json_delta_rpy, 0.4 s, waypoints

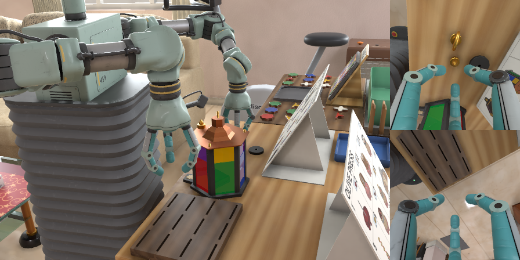R 416 -380 1020, 0 0 -100, 39 -92 0, 44, tips 0 -30 147, 26 15 147, -26 15 147. L 463 215 838, -1 0 -100, 81 59 0, 37, tips 0 27 147, 23 -14 147, -23 -13 147. Base. Camera 664 -1075 1412, -25 88 -40, 97 24 -6

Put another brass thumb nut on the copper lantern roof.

{"right": {"position": {"x": 0.1, "y": -0.1, "z": -0.1}, "thumb": {"thumb_x": 0.0, "thumb_y": 0.7, "thumb_z": 0.0}, "index": {"index_x": -0.1, "index_y": 0.0, "index_z": 0.1}, "middle": {"middle_x": 0.2, "middle_y": 0.2, "middle_z": -0.1}}, "left": {"position": {"x": -1.7, "y": 0.8, "z": -66.4}, "rotation": {"roll": -0.2, "pitch": -0.4, "yaw": 2.0}, "grip": 0.27, "thumb": {"thumb_x": 0.0, "thumb_y": 0.2, "thumb_z": 0.1}, "index": {"index_x": 0.3, "index_y": -0.1, "index_z": 0.1}, "middle": {"middle_x": -0.3, "middle_y": 0.1, "middle_z": -0.3}}, "base": {"forward": 0.2, "left": 0.1, "turn_left": 0.0}}
